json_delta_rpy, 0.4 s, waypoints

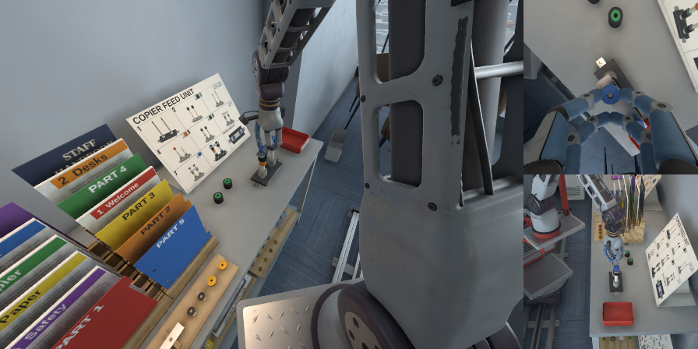R 817 74 152, 1 0 -100, 96 27 1, 20, tips 19 -18 146, 18 18 147, -18 4 142, -18 -7 142. Head -9 47. Camera 307 177 574, 67 -11 -73, -16 -99 0

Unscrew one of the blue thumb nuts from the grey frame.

{"arm": {"position": {"x": 11.1, "y": 11.4, "z": 0.5}, "rotation": {"roll": -0.1, "pitch": 0.0, "yaw": 55.8}, "grip": 0.05, "thumb": {"thumb_x": 0.0, "thumb_y": 10.0, "thumb_z": -2.8}, "index": {"index_x": 0.0, "index_y": -15.7, "index_z": -5.8}, "middle": {"middle_x": 0.0, "middle_y": -2.7, "middle_z": -0.6}, "ring": {"ring_x": 0.0, "ring_y": 2.7, "ring_z": -0.7}}, "head": {"pan": -0.2, "tilt": 0.0}}
